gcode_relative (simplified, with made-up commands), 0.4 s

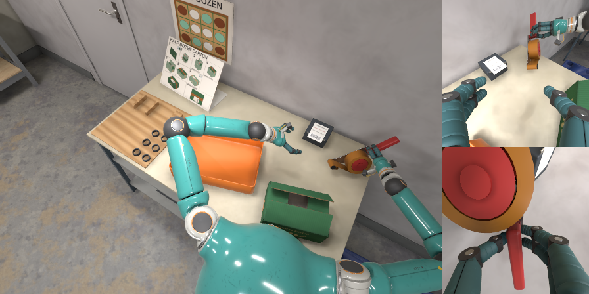R 705 -342 159, 91 23 -33, 10 67 74, 16, tips 0 -18 146, 12 15 146, -12 15 146. L 573 14 237, 50 -66 -57, -83 -55 -9, 95, tips 0 57 145, 12 -56 146, -12 -56 146. Base. Camera -134 79 1117, 52 21 -83, 36 -93 -1

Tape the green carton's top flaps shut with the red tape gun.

T1 G91 G1 X9.5 Y-25.4 Z3.1 A6.6 B-9.6 C7.1 S0.9
T2 G91 G1 X0.0 Y0.0 Z0.0 A0.0 B0.0 C0.0 S95.6
